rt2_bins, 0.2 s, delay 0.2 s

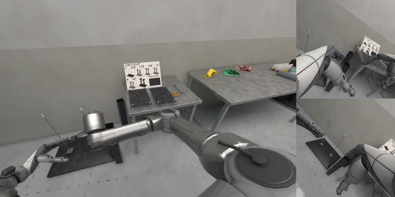R 600 44 883, 0 0 -100, 99 11 0, 104, tips 9 -10 133, 25 112 135, 6 113 135, -11 113 131. L 592 199 881, 9 -90 -42, -99 -11 0, 104, tips 9 10 133, 25 -112 135, 6 -113 135, -11 -113 131. Base. Head -27 36. Camera 133 -38 1420, 72 -37 -59, -45 -89 0

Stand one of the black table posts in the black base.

0 127 128 128 128 128 128 0 128 128 128 128 128 128 128 128 128 128 128 128 127 128 128 128 128 128 0 128 128 128 128 128 128 128 128 128 128 128 128 141 135 123 128 128
